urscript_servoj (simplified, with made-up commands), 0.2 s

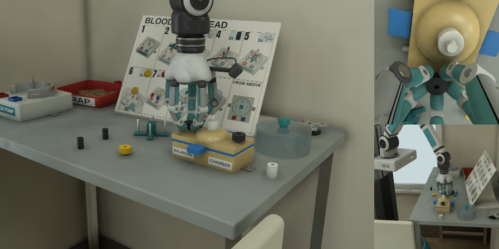R joints 13 34 112 0 34 -166, 541 -110 71, 1 0 -100, -89 45 -1, 23, tips 0 -20 148, 18 -6 148, 12 16 148, -11 16 148, -18 -6 148. Torso joints 737. Base. Camera 2 -778 337, 59 75 -30, 79 -62 2
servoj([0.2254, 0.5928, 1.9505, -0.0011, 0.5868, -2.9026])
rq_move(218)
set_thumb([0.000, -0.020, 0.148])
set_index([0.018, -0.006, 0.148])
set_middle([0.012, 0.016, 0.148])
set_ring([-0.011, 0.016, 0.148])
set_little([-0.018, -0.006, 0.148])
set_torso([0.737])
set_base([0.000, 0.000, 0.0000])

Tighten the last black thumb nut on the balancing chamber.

servoj([0.2255, 0.5933, 1.9512, -0.0008, 0.5865, -2.9010])
rq_move(244)
set_thumb([0.000, -0.009, 0.142])
set_index([0.003, -0.001, 0.139])
set_middle([0.003, 0.003, 0.139])
set_ring([-0.001, 0.001, 0.138])
set_little([-0.003, -0.001, 0.139])
